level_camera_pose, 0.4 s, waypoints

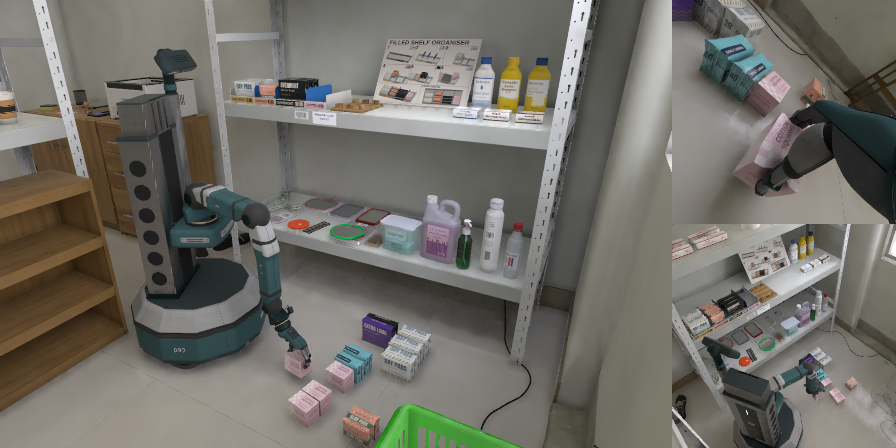R -157 1165 1370, 0 100 1, 76 0 -65, 79, tips 15 -4 125, 21 88 126, 4 91 125. Base. Camera 1253, 0 40 92, 100 1 0
R461791592500600501576500435079t500500500i500500500m500500500 B500500500

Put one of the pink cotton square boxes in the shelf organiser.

R460801593500600501576500435064t500509502i500492500m500496500
